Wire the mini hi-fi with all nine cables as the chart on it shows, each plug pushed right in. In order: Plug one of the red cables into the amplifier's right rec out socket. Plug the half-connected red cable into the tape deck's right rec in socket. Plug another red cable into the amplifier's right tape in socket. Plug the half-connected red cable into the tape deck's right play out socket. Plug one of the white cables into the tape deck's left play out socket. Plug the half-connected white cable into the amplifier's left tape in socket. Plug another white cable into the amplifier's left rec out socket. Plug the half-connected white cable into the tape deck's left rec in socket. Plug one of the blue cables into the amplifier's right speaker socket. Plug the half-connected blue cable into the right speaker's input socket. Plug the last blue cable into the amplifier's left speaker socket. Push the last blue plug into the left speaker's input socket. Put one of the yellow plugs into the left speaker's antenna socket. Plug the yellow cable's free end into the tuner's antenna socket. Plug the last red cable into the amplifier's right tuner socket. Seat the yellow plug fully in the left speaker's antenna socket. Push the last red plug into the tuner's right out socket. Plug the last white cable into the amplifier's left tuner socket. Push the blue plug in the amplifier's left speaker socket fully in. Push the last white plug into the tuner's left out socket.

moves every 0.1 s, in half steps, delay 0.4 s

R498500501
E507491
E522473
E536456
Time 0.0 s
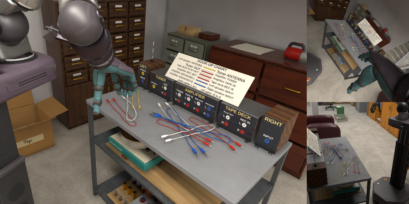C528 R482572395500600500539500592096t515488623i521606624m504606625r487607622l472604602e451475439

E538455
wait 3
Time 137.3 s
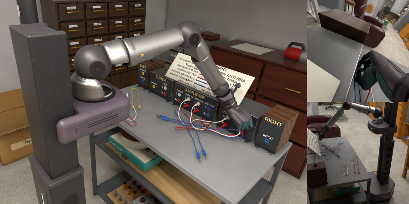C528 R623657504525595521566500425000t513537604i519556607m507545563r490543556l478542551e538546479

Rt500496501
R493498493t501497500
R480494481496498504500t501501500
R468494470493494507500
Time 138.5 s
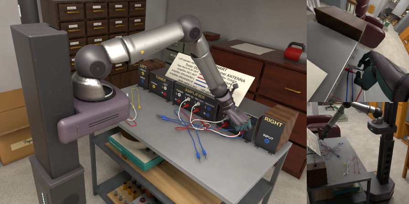C528 R618656500521596520569500428005t514532605i518561607m507544565r490542557l478541552e537540478

R496496496i500495500r500500502
R494496495t501502500i501495500
R496496496i500495500e497498506
Rt500502500i501495500e497500506
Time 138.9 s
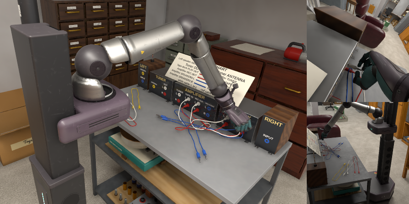C528 R618656500521596520569500428003t517534606i518560608m507543573r490540565l478539558e537540478

Rt500502497i501496497
Rt502515490i504485489m500500498r500500498l500501498
R501498501t504525482i506477481m500500497r500500497l501500497
R503496506t504527480i506476479m500500497r500500497l501501497
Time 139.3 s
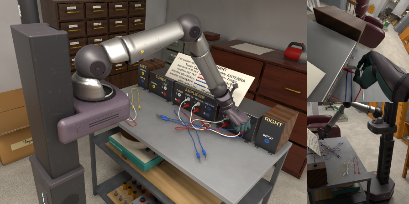C528 R618656500521596520569500428000t518536607i519555608m507543574r490540566l479539559e537539478

R506494511500500500500i506476480m500500497r500500497l501501497
R512494519m500500497r500500497
R518492525i506475479m500500497r500500497l500500498
R519492529t505526479m500500497r500500497l500500498
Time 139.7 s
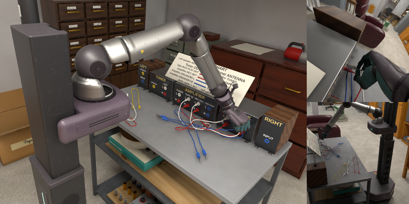C528 R617656500521596520569500428000t518538605i519552607m507543571r490540563l479539557e537539478

R521492530
Rm500500497r500501498l500501498
Rt507526480i507474477
hold
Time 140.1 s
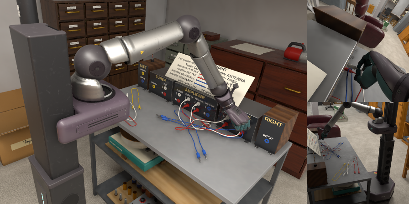C528 R618656500521596519568500427000t516539605i519553607m507543568r490540560l479540554e537541478

Rt508526479i507473476m500501498r499501499l500501499
hold
hold
R505494510t507524482i506475479m500501501
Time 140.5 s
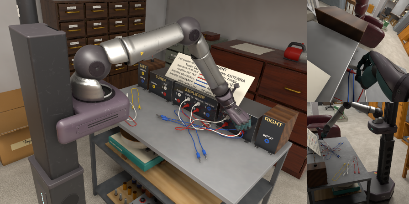C528 R619656501521596519568500427000t515540605i519553608m507543565r490541558l479541552e538542478

R499498501t505510492i503489490m499500505r500500503l501498502
R499498499t503494500i499507498m499498508r500499504l501498506
R497498500t502487501i498514499m500499505r500499508l501498507
Rt502486503i498514501l500499505
R494498495m500500502r500500504
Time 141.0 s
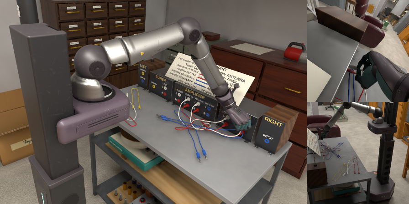C528 R619656501521596519568500427000t515540605i519553608m507545564r490542557l478542551e538542478

R494492495t500497500i499502500m500500505l500500501
R493486493t500500499i500499500
R486468489
R470454483
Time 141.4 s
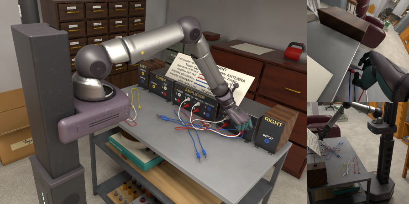C528 R619656502521596520569500428013t517527607i517567608m507543570r490540565l479539559e538541479

R440448471503500497500
R410452459504500496500e448410520
R387470454507500493500e437416537
R380486453508500491500
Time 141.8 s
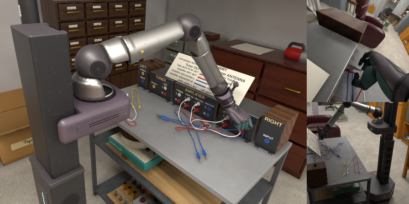C528 R618654500521596520569500428014t517526606i517567608m507543575r490541566l479539559e537539478

R390502460510502490500
R410508467511502491500
R437510479511502491500
R460508487510500493500
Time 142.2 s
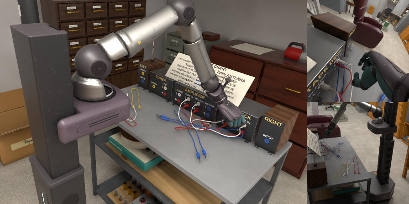C528 R605647495524595522569499428014t517526606i517567608m507543575r490541566l479539559e530526480

R479506494
hold
R496500499501500499500
hold
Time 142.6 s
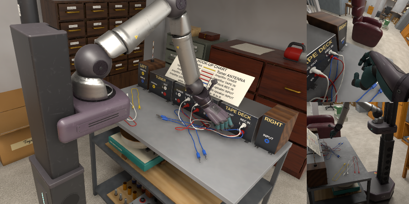C528 R591648490529592527569500427014t517526606i517567608m507543575r490541566l479539559e523520486

hold
hold
hold
B500493500
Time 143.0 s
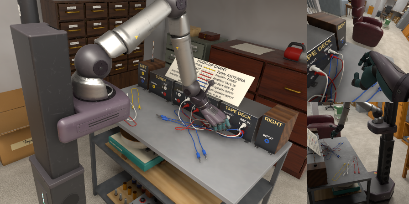C528 R589649490530591529569500428014t517526606i517567608m507543575r490541566l479539559e523520486

B501482500
B502468501
B502456501
B502446501
B503440501
B504437501
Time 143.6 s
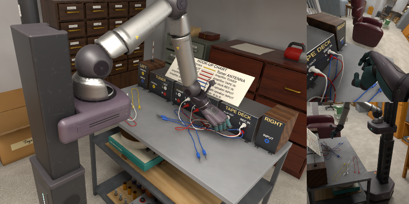C528 R591648488531591528569499428014t517526606i517567608m507543575r490541566l479539559e526520484

B503437501
B503440501
B503446501
B503454501
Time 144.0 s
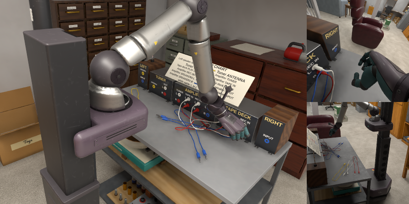C528 R605649475531591529569500428014t517526606i517567608m507543575r490541566l479539559e541521468

B502464500
B501477500
B500490500
hold
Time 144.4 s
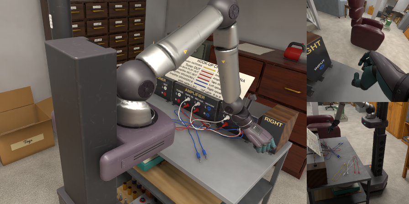C528 R626649455530591529569500428014t517526606i517567608m507543575r490541566l479539559e560520451

hold
hold
hold
hold
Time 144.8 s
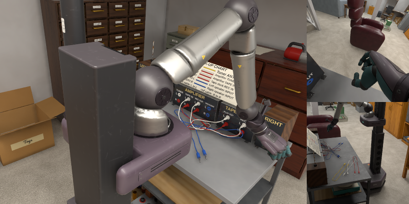C528 R634649448530591529569500428014t517526606i517567608m507543575r490541566l479539559e568520443

hold
hold
R489500497500496500500
R477500495500492500500
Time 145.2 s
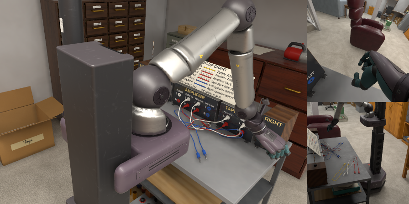C528 R634648448530591529569500428014t517526606i517567608m507543575r490541566l479539559e568520443

R453500491499482501500
R430502486499472501500
R401502483497458503500
R375504480497448503500
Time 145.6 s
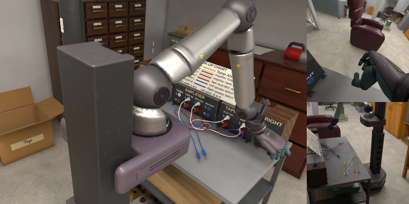C528 R634648448530591529569500428014t517526606i517567608m507543575r490541566l479539559e568520443

R358504481496440504500
R350504484497436503500
R354506488497432503500
R365506493497428503500
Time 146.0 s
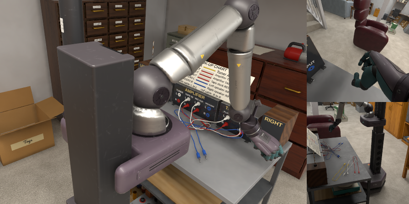C528 R624649446526591531578499438014t517526606i517567608m507543575r490541566l479539559e568518440

R383506501497422503500
R401504508496420502500
R420504515497418500500
R435504519497416500500
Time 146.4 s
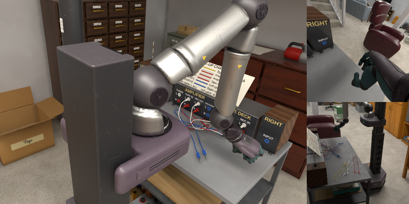C528 R601650444513593535594499467014t517526606i517567608m507543575r490541566l479539559e571516433

R450504524497416500500
R460504528497416500500
R468504530497416497500
R475504532497416497500
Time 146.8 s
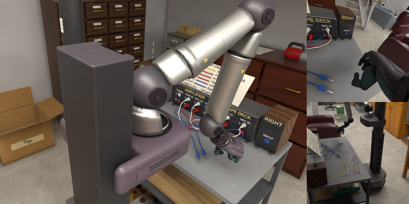C528 R586651444499594535600500504014t517526606i517567608m507543575r490541566l479539559e575518429

R482502533499416499500
R488502536499416499500
R492502537499416499500e497498503
R495502540498416496500e495502520
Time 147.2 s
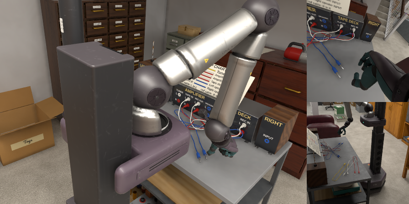C528 R577652448484594529588500547014t517526606i517567608m507543575r490541566l479539559e576518425

R500502541498414496500e492508534
R501504542500414497500
R504504542499416499500
R504504542499416499500
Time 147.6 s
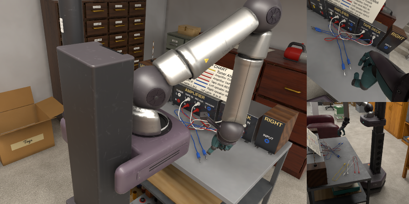C528 R574652454473595517553500585014t517526606i517567608m507543575r490541566l479539559e576517424

R504504542500416497500
R504504542500416497500
R502506541500416497500
R504506542500416497500
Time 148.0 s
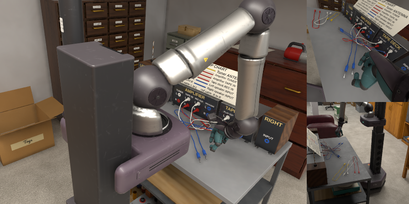C528 R574653461471595504509499600014t517526606i517567608m507543575r490541566l479539559e575519430

R502506541500416497500
R504506542500416497500
R502508541501420499500
R502510538501426499500e480546550
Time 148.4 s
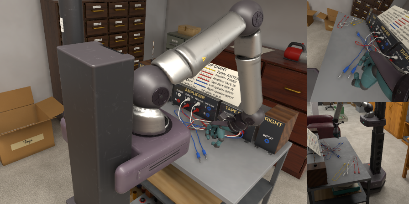C528 R575654467473596492470499595014t517526606i517567608m507543575r490541566l479539559e571524441

R501512531501436499500
R501512525501448499500
R502512516501462499500
R502512510500476500500
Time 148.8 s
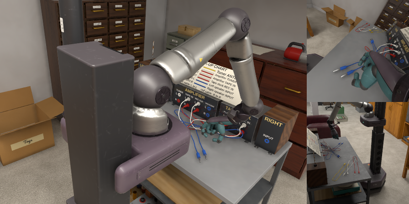C528 R576655474482596480426500568014t517526606i517567608m507543575r490541566l479539559e567530452

hold
R499504501
hold
hold
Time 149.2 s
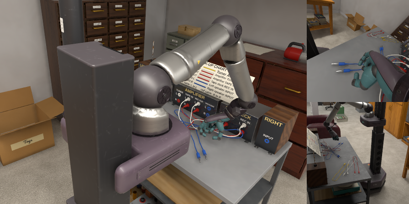C528 R577657479489597476409500541014t517526606i517567608m507543575r490541566l479539559e565536458

hold
hold
hold
R501498496
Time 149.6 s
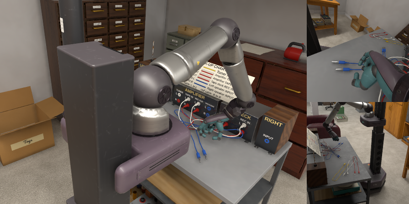C528 R577658479491596475407500536014t517526606i517567608m507543575r490541566l479539559e564538459

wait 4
R493500490501498499500i500501500
R484504479503496500500
R474516467503494500500
R471530461501494501500
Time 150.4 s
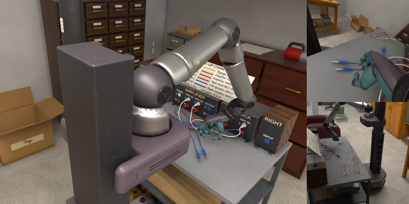C528 R577658479491596475407500537014t517526606i517567608m507543575r490541566l479539559e565538459

R477550467500494500500
R484566479
R493568490e517554502
R497560497e516552501
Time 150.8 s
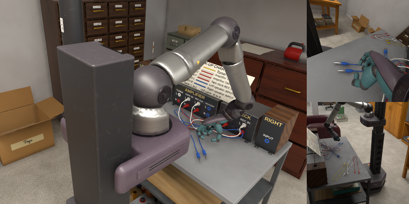C528 R575660476491597476406500535015t517526606i517568608m507543575r490541566l479539559e564537459

R500542497
R500528497
hold
hold
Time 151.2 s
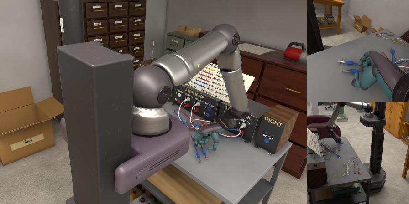C528 R572670473491597476405500533015t517526606i517568608m507543575r490541566l479539559e566543460

hold
Ri500499500
Rt499500501
hold
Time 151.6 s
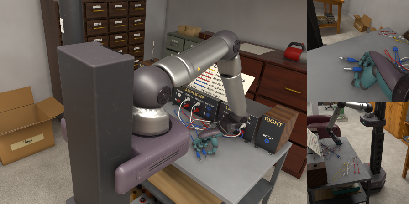C528 R572674473492597476405500533015t518526606i517568608m507543575r490541566l479539559e567548460

hold
R499504499
R499508499
Rt499499501
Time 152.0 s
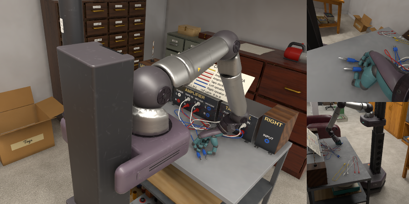C528 R572674473492597476405500533014t518526606i517568607m507543575r490541566l479539559e567548460

Ri500500501
hold
hold
hold
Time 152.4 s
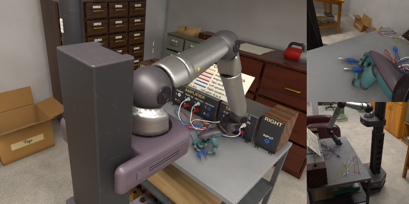C528 R572674473492597476405500533014t518526606i517568607m507543575r490541566l479539559e567548460

R500508497t499504501i500495501
hold
R500510497i500495500
Rt500503500i501495500
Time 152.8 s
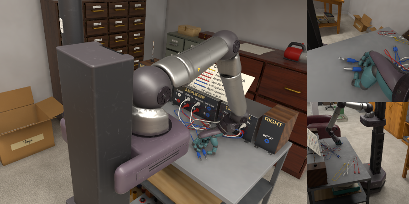C528 R572674473492597476405500533014t518526606i517568607m507543575r490541566l479539559e567548460

Ri501495500
Rt499498500
Rt499497501i500496501
Ri500496501
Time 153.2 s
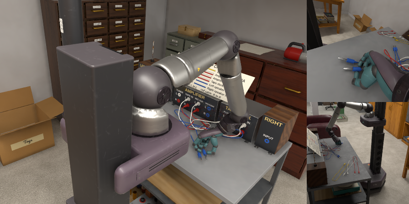C528 R572674473492597476405500533010t518529606i518564608m507543575r490541566l479539559e567548460

Ri500496501
Ri500496501
Ri500496501
Ri500498501
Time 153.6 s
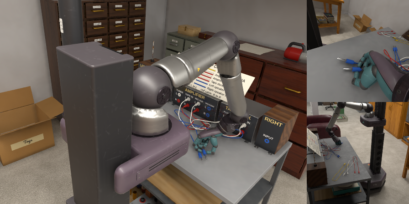C528 R572674474491597476405500533008t518529605i518560607m507543575r490541566l479539559e567549460

Rt500506499i501495498m500500498r500500499l500500499
Rt500512496i502490494m500500497r500500497l501500497
Rt501517493i503485491m500500497
Rt501515493m500500497r500500497l501501497
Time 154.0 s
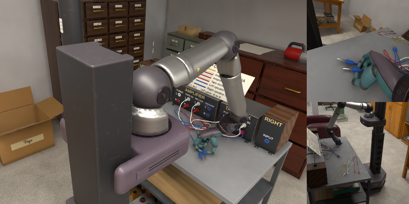C528 R572674474491597476405499533007t518528606i518557608m507543575r490541566l479539559e567548460

Rt500515493i503485492m500500497r500500497
Rt500514493i503484492m500500497l500500498
Rt500514493m500500497r500500497l500500498
Rm500500497l500500498
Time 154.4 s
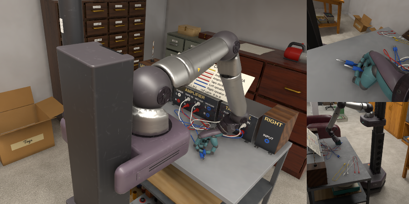C528 R572674473491597476405500533002t519533605i519556606m507543571r490541563l479539557e567549460

hold
Rt500515492i503483491m500500497r500501498l500501498
hold
hold
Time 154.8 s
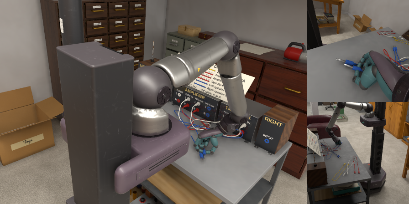C528 R572674473491597476405500533001t519534605i519556607m507543567r490540560l479540554e567549460

Rm500501498r500501499l500501499
hold
R500506494
R498500496m500501500r499501499
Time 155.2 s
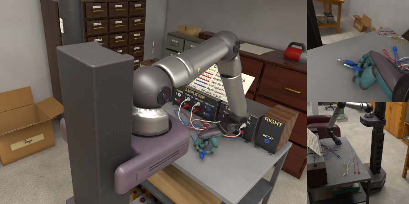C528 R572674474491597476406500533001t519534606i519556607m507543564r490541557l478541552e567549460

R497492494
R497486494
R493468493500506500500t501516491i503482489
R486448492500514500500t501514492i503483490
R471432487500530500500t500510495i502487493m500500499r500501499
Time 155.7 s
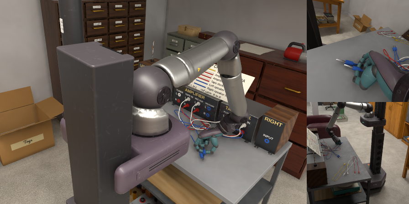C528 R572674474491597476406500533002t519534606i519556608m507545563r490542556l478542551e567548460

R454424481500548500500t500507496i502490495
R439430475500564500500
R430440472500576500500i501489494e504404438
R432454476500582500500
